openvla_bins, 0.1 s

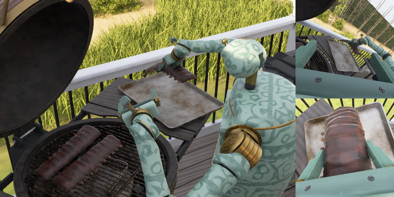R 102 -170 2109, -35 37 86, 83 -31 47, 83. L -37 3 1367, -13 -45 88, 91 -41 -8, 110. Camera 1155, -2 -85 -52

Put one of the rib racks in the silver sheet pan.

128 128 127 128 128 128 181 128 128 128 128 128 128 255
